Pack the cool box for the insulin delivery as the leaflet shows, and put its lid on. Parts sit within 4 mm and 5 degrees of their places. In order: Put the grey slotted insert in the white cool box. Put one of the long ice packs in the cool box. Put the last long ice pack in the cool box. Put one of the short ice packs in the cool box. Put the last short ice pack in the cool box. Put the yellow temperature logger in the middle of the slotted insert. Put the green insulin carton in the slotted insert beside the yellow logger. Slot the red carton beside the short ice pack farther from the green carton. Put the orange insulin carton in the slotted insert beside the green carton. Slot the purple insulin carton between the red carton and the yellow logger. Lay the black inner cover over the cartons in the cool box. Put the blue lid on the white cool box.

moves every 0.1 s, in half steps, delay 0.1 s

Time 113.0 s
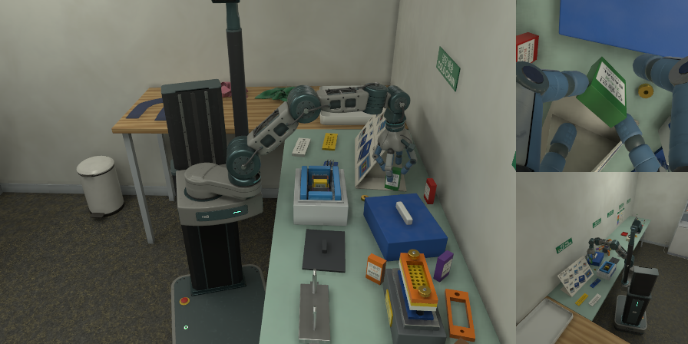C531 R604696564511599505414507550043t500469657i555500661m500531657r445500660e527631558

R436466462501494503500
R427468484501494503500
R415470514501494503500
R404470537501492503500
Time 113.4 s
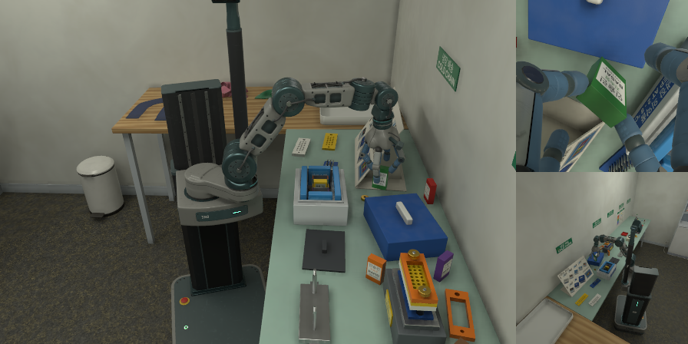C531 R590689558510599505411506546043t500469657i565500660m500531657r434500660e514621551

R399474551501488503500
R398478557499486502500
R401484556499480502500
R406490554500474500500
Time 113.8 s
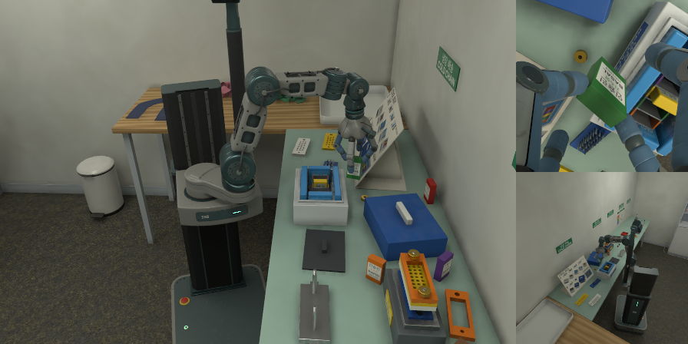C531 R569684569509599506408506538043t500469657i566500660m500531657r434500660e495612551

R412498548499470502500
R415502541499470502500
R425504530501476503500
R437504518502482501500
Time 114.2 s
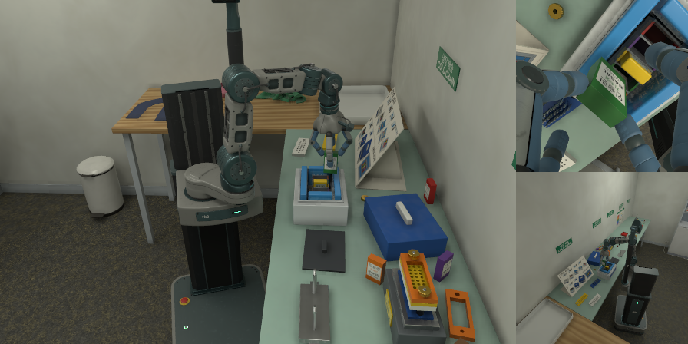C531 R551684578508599507402507518043t500469657i566500660m500531657r433500660e479609550

R464502509501490503500
hold
hold
R500500500
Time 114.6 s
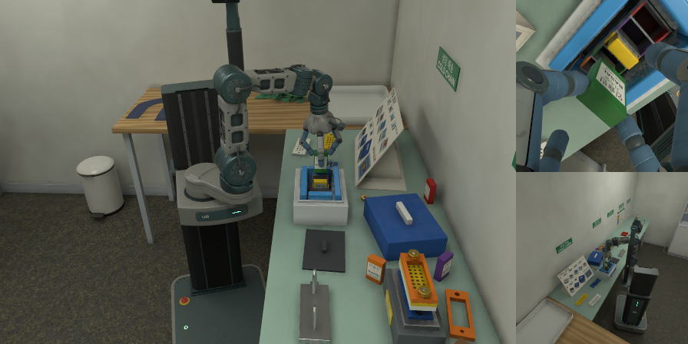C531 R544684580507599508401506512043t500469657i566500660m500531657r433500660e473608548

hold
Ri511500499r494500500
Ri514500498r486500498
Ri514500498r486500498
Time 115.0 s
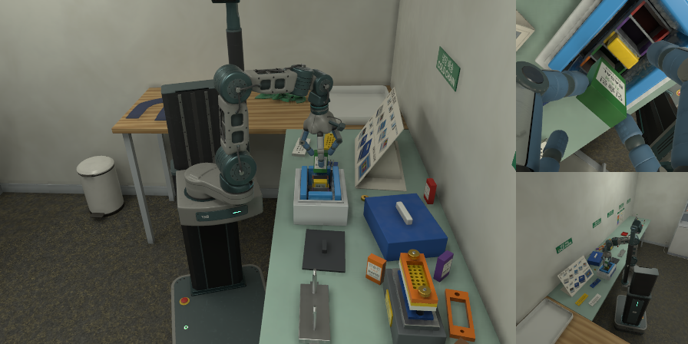C531 R544684580507599508401506512043t500469657i571500660m500531657r431500660e474608548

R500500500i514500497r486500497
Ri513500496r487500496
Ri513500496r487500496
Ri513500495r487500495
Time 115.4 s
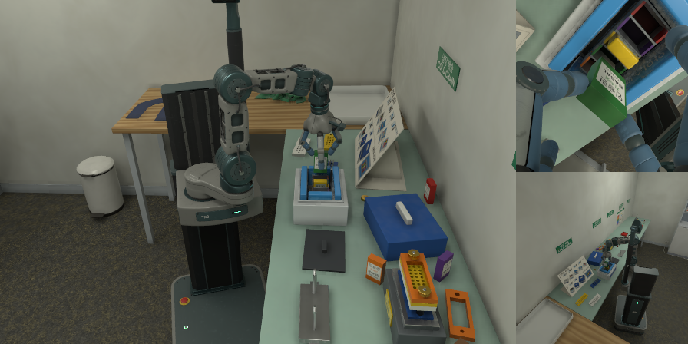C531 R544685580507599508401506512043t500469657i587500657m500531657r414500656e474608548

Ri513500495r487500495
Ri513500494r487500494
hold
hold
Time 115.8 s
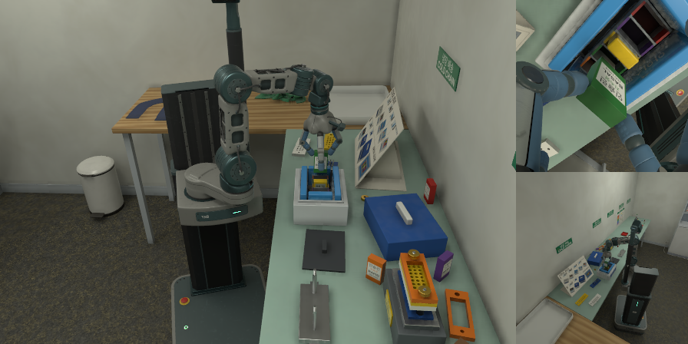C531 R544685580507599508401506512043t500469657i602500651m500531657r398500650e474608548

Ri503500499r500500501
Ri510500494r492500496
hold
Ri509500494r491500495
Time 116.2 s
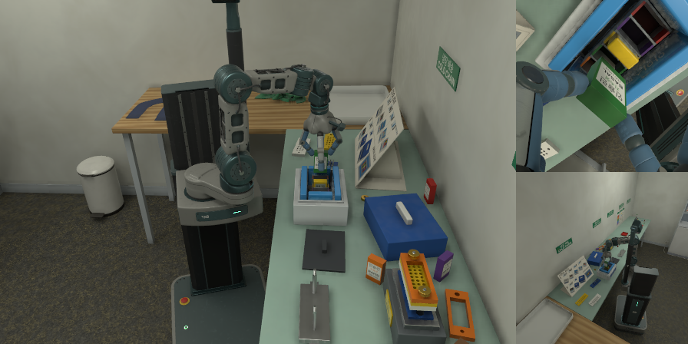C531 R544685580507599508401506512043t500469657i610500647m500531657r392500648e474608548

Ri506500496r493500496
Rr494500496
Ri504500498r495500497
Ri504500498r495500497
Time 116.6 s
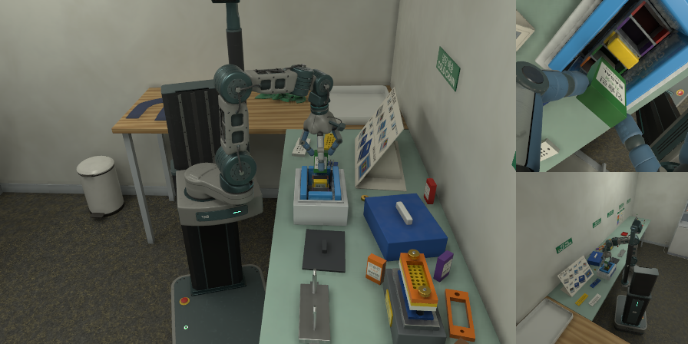C531 R544685580507599508401506512043t500469657i617500642m500531657r384500643e474608548

hold
hold
hold
R500518500499498497500
R499538502500498496500
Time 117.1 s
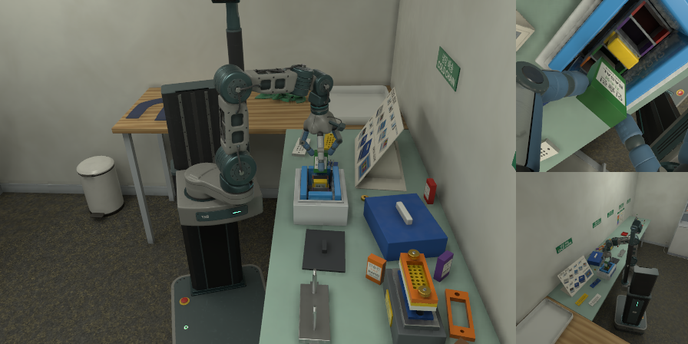C531 R544685580507599508401506512043t500469657i620500641m500531657r380500640e474608548

R499548502
R500548500
R500542500
R500534500
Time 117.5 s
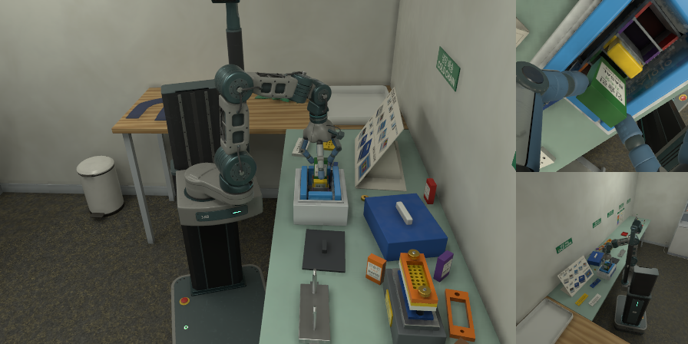C531 R544694580508599508401507511043t500469657i620500641m500531657r380500640e475608548

R498528499
R498528499497500501500
R500524500493500501500
R499522502489500499500
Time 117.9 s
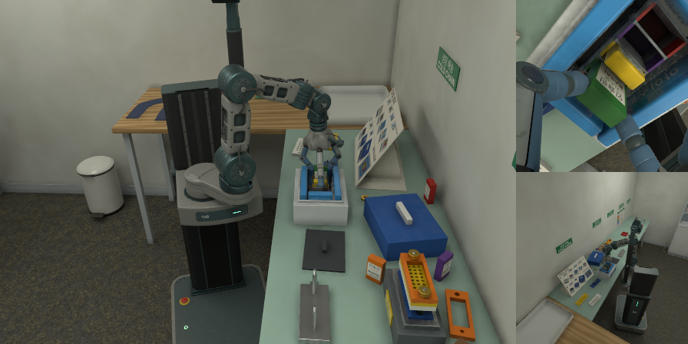C531 R544701580508599507401507511043t500469657i620500641m500531657r380500640e477609549

R499520502489500499500
R498520499491500500500
R500524500493500501500
R500528500
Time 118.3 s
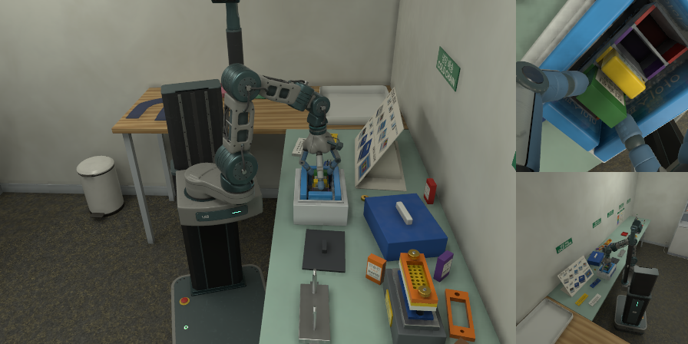C531 R544705580508600500401508511043t500469657i620500641m500531657r380500640e480609552

R500518500
hold
hold
Rt500494500i506500495m500503500r495500496
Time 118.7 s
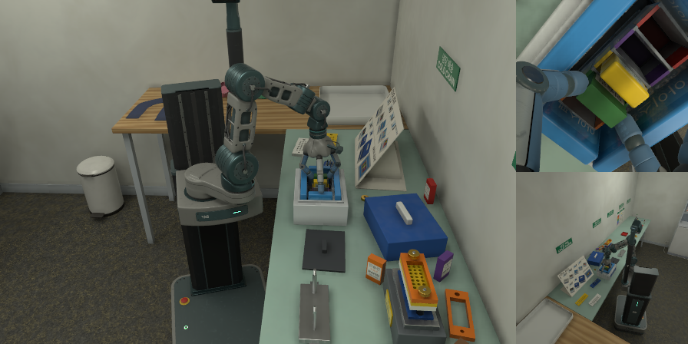C531 R544709580507600499401508511043t500469657i620500641m500531657r380500640e482609553

R498500499t500491500m500505500
Rt500488499m500506500
Rt500490499m500507500r497500497
Rt500492501m500509502r498500499
